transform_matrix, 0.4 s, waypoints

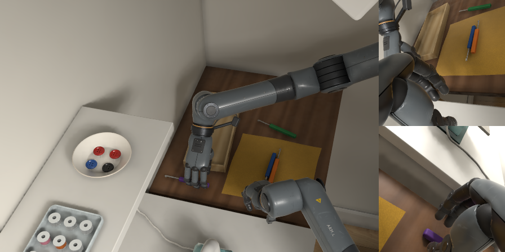R 642 19 39, -1 0 -100, 2 100 -1, 33, tips 17 22 124, 26 72 125, 6 72 125, -15 74 121. L 436 147 120, -1 -1 -100, -61 79 0, 34, tips 16 -21 123, 26 -72 124, 6 -72 125, -15 -72 121. Base. Camera 289 951 1275, 27 -65 -71, -95 -31 -8
right matrix: -1.000 0.024 -0.013 0.642 0.024 1.000 -0.005 0.019 0.013 -0.005 -1.000 0.039; gripper: 0.033; thumb: 0.017 0.022 0.124; index: 0.026 0.072 0.125; middle: 0.006 0.072 0.125; ring: -0.015 0.074 0.121
left matrix: -0.789 -0.614 -0.008 0.436 -0.614 0.789 -0.010 0.147 0.013 -0.003 -1.000 0.120; gripper: 0.034; thumb: 0.016 -0.021 0.123; index: 0.026 -0.072 0.124; middle: 0.006 -0.072 0.125; ring: -0.015 -0.072 0.121
base: 0.000 0.000 0.000

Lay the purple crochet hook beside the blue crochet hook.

right matrix: -1.000 0.025 -0.010 0.643 0.025 1.000 -0.005 0.020 0.010 -0.005 -1.000 0.015; gripper: 0.020; thumb: 0.017 0.028 0.124; index: 0.026 0.064 0.125; middle: 0.006 0.062 0.125; ring: -0.015 0.067 0.121
left matrix: -0.789 -0.614 -0.008 0.436 -0.614 0.789 -0.011 0.147 0.013 -0.003 -1.000 0.120; thumb: 0.016 -0.021 0.124; index: 0.026 -0.071 0.125; middle: 0.006 -0.071 0.124
